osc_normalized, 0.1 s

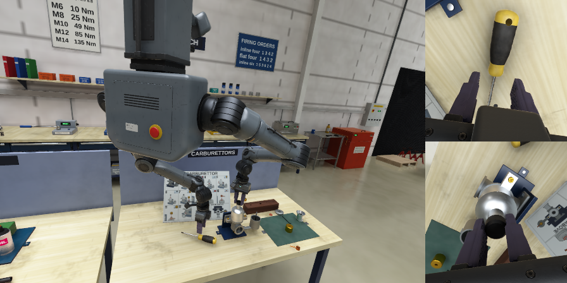R 391 -258 230, 0 0 -100, 12 99 0, 28. L 275 -90 74, 1 -1 -100, -100 -8 -1, 46. Base. Camera -579 -428 841, 90 33 -27, 37 -93 9

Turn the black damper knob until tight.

[0.000, 0.000, 0.000, 0.000, 0.000, 0.000, 0.09, 0.000, 0.000, 0.000, 0.000, 0.000, 0.000, 0.03, 0.000, 0.000, 0.000]
